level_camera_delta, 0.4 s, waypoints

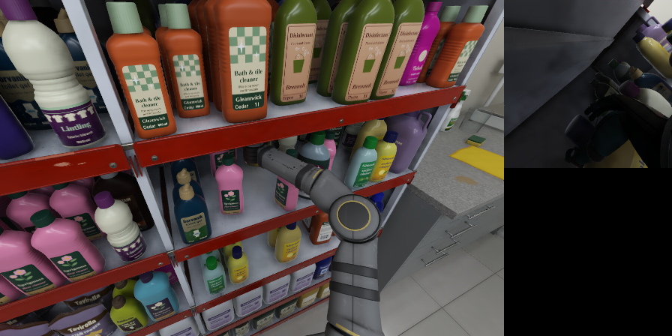R 27 302 732, -41 -7 91, 91 5 41, 59, tips 13 2 104, 20 75 105, 5 73 105. Base. Head -9 37. Camera 1573, 0 60 80, 100 0 0

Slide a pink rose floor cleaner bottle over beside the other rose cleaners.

R505501490500501499498t500502500i500500500m500501500 E500500
